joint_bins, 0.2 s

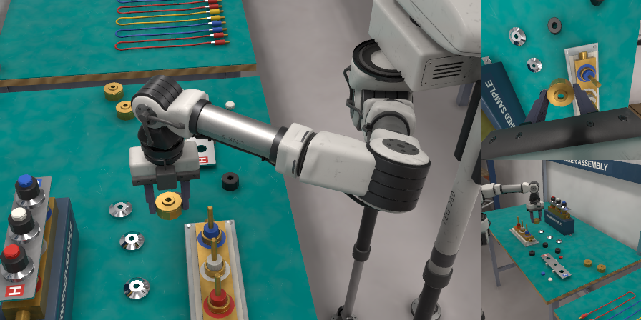R joints -72 110 79 109 68 93 -125, 675 103 144, 0 0 -100, -100 9 0, 47. Torso joints 576. Base. Camera 747 893 959, -18 -72 -67, -97 25 0

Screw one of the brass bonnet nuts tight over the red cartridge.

107 135 127 124 121 129 97 84 128 128 128 128
